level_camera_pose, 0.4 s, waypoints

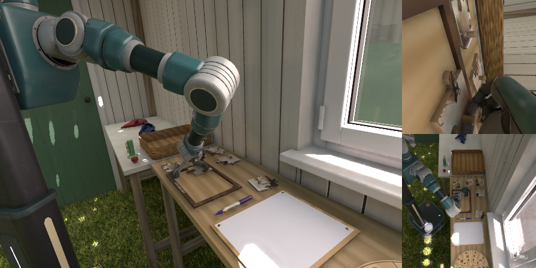R -16 403 808, 57 73 39, -51 -7 86, 4, tips 18 32 106, 19 58 108, 6 45 63, -10 42 56, -22 42 50. Base. Camera 422, -3 30 95, 100 9 0
R496601452557573539449493586004t500500500i500500500m500500500r500500500l500500500 B500500500

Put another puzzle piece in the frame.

R497590454544580541450483585015t500494501i498509500m500499506r501498505l500498505
